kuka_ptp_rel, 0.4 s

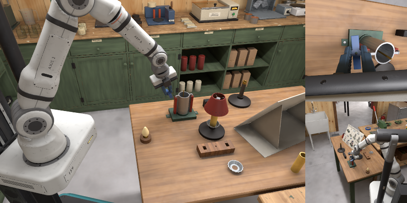R joints -45 26 112 13 23 -90, 445 408 150, 18 29 -94, 81 50 31, 17. Torso joints 560. Base. Camera 571 -443 735, -18 78 -60, 98 22 -1

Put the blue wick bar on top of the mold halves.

PTP_REL {A1 6.92, A2 8.70, A3 -22.10, A4 9.31, A5 27.31, A6 -0.46}
GRIP(8.0)
